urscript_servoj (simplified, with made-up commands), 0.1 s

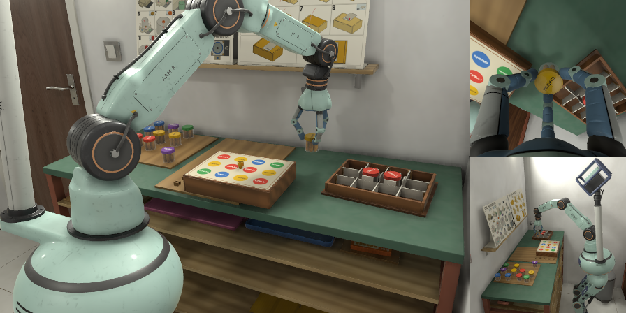R joints 28 39 71 9 65 51, 535 -263 131, 2 7 -100, 13 -99 -7, 40, tips 0 -26 146, 25 14 146, -24 14 146. Torso joints 280. Base. Camera -570 -589 535, 82 44 -37, 45 -89 -5
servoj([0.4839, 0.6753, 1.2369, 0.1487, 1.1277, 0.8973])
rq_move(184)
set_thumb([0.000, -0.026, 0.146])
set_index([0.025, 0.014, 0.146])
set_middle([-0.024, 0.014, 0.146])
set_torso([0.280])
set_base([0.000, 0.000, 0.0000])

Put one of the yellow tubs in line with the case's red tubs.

servoj([0.5612, 0.7612, 1.0943, 0.1508, 1.1930, 0.8329])
rq_move(211)
set_thumb([0.000, -0.014, 0.141])
set_index([0.007, 0.004, 0.138])
set_middle([-0.006, 0.006, 0.138])
